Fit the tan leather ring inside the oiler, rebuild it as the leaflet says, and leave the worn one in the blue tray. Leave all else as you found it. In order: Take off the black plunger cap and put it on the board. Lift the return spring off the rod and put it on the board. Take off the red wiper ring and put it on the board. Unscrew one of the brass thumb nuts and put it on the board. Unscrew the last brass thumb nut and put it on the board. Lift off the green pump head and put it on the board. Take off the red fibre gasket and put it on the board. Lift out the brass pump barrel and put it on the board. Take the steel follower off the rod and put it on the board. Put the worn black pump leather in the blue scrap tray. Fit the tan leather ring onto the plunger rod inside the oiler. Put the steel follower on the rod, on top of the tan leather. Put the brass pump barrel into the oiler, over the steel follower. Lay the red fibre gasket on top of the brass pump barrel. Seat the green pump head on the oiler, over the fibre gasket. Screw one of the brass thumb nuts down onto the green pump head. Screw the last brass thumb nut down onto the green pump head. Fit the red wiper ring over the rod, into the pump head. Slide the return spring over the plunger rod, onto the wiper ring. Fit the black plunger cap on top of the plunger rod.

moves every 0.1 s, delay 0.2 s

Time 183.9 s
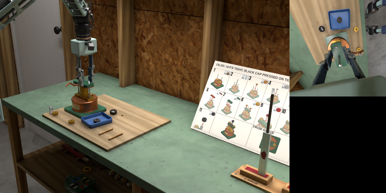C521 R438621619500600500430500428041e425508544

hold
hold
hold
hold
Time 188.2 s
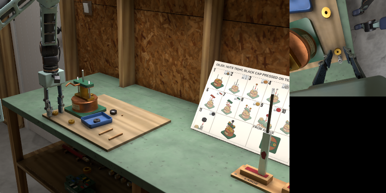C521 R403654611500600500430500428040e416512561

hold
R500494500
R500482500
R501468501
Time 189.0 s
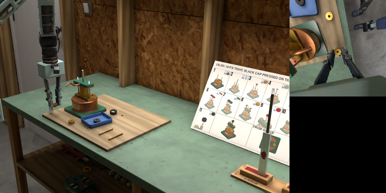C521 R403641611500600501430501428025e415504554

R508467507500468500500
R510467508500457500500
R511469509500451500500
R514470511500448500500e519511486
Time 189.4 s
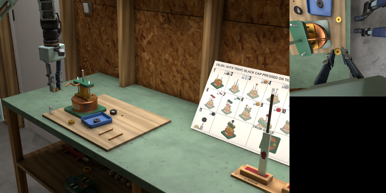C521 R406624613500600500452500413025e415499545

R516472513500448500500
R518475515500448501500
R520478517501448500500
R523481518501448500500
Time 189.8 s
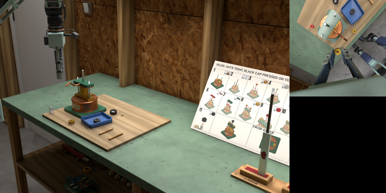C521 R411611618500600500524500403025e422503539

R525485519501450500500
R523491519500457500500
R520497517500469499500
R514500512501482499500e506514508
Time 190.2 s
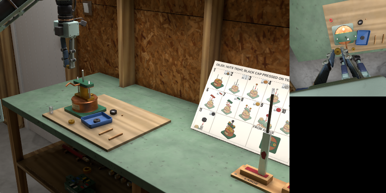C521 R421603625499600500584501446025e429511540

R506500505501493500500
hold
hold
R499500500500500499500
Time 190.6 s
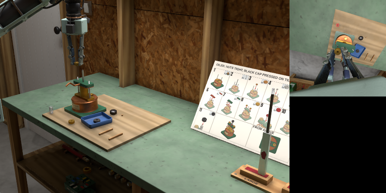C521 R427602630499600500597501475025e432517543

hold
hold
R500507500500498500500
R500513500500495500500
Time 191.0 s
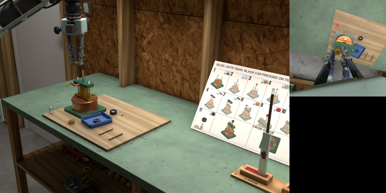C521 R427602630500600500597500475025e431517543

R500516501500491500500
R500516501500490500500
R500517500500493500500
R500518499501496500500
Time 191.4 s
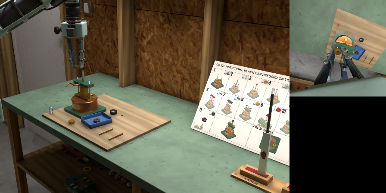C521 R427606630500600500598500483025e433519544

R500516500501498500500
R500514500
R499513500
R500510500
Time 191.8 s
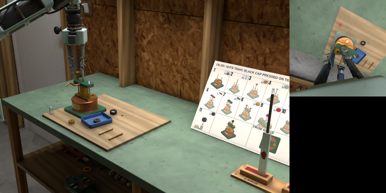C521 R427614630500600500600500490025e434522545

R501507500
hold
hold
R501502501499522500500e499500502
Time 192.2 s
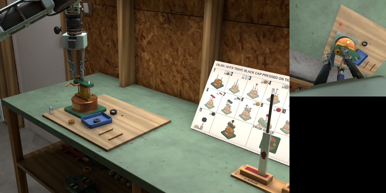C521 R427618630500600500600500490025e435524545

R501502501499544501500
R501502500500552500500
R501502500500553500500
R501502500499554500500
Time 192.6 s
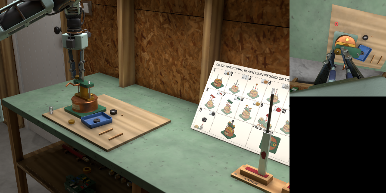C521 R427618630500600500591500459025e434523546

R500502500499553500500e490489506
R500502500499554500500
R500502500499553500500
R500502500499554500500
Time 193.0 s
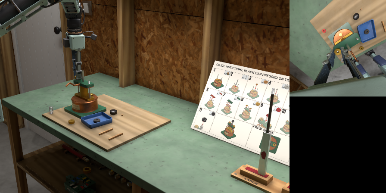C521 R427618630500600500535500406025e429517547

R500502501499553500500e488490507
R500502501499553500500
R500502500499553500500
R500503500499553500500
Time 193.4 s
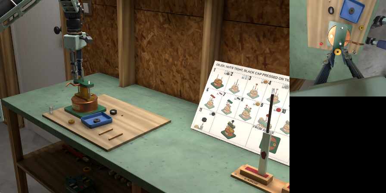C521 R427618630500600500458500409025e424511550

R500503500499553500500e488493508
R500503500499554500500
R500503500499553500500
R500503500499553500500
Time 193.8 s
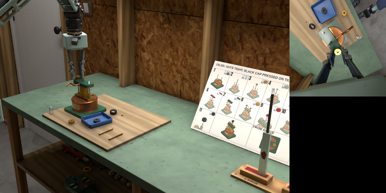C521 R427618630500600501406500466025e418507552

R500503500499554501500
R500503500499553501500
R500503500499553500500e488496508
R499503500499553500500
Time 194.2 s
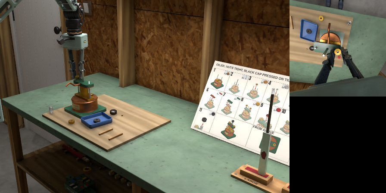C521 R427618630500600501410500543025e412503556

R500503500499554500500
R500503500499554500500
R500504500499553500500
R499504500498554500500
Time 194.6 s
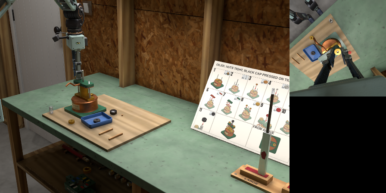C521 R427617630500600501467499594025e406501559

R499504500498554500500e488499509
R499504500499553500500
R500504500499552500500
R500504500499554500500
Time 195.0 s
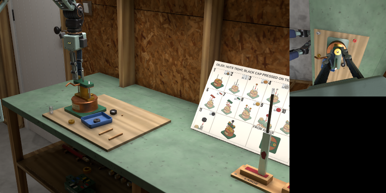C521 R427617630500600500545500589025e400499562

R500504500499554500500
R499504500499553500500
R499504500498550500500
R499504500499531500500
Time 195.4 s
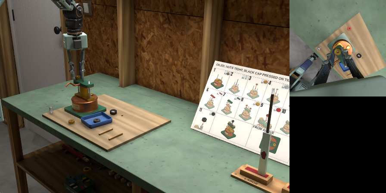C521 R427617630500600501595500532025e393498565

R500504500499511500500
hold
hold
R499504500500500500510
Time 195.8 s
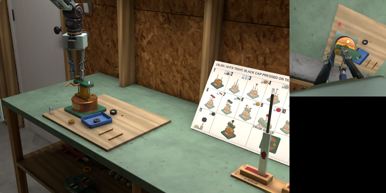C521 R427617630500600500599500484025e389498568

R499504500500500501509
hold
R500500500500499500500
R500498499500498500500
